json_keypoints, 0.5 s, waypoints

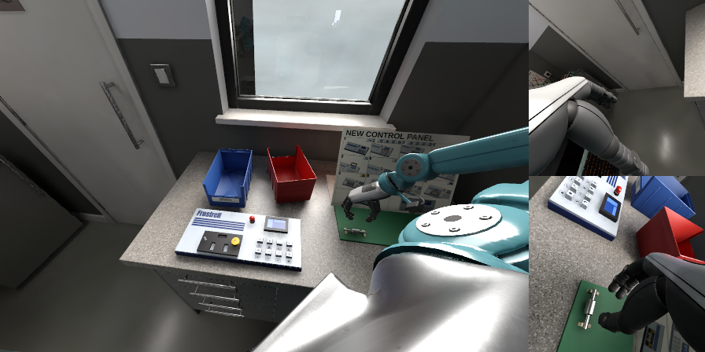R 197 -502 90, -21 -9 -97, 89 38 -23, 34, tips 15 22 124, 24 71 125, 6 71 126. L 420 320 352, 0 0 -100, -100 0 0, 96, tips 15 12 123, 21 -106 124, 4 -106 125. Base. Head -37 41. Camera 105 -50 565, 60 -45 -66, -60 -80 0
{"right": {"points": [222.6, -490.7, 206.7, 173.2, -512.0, 96.1, 221.2, -491.5, 83.8], "thumb": [15.0, 22.4, 124.4], "index": [24.2, 71.0, 125.2], "middle": [6.1, 71.0, 125.6]}, "left": {"points": [419.6, 320.5, 471.8, 361.5, 320.3, 351.8, 477.5, 320.3, 351.7], "thumb": [15.2, 12.0, 123.1], "index": [21.2, -105.7, 124.2], "middle": [4.1, -106.2, 125.3]}, "base": [0.0, 0.0, 0.000], "head": [-0.643, 0.719]}

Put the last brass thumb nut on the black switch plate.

{"right": {"points": [54.4, -645.6, 206.9, 23.1, -654.3, 88.3, 75.1, -640.3, 85.8], "thumb": [14.6, 21.9, 124.4], "index": [24.1, 71.6, 125.2], "middle": [6.1, 70.9, 125.5]}, "left": {"points": [419.3, 320.2, 471.8, 361.3, 320.1, 351.8, 477.3, 320.2, 351.7]}, "base": [-0.1, 0.0, 0.000]}
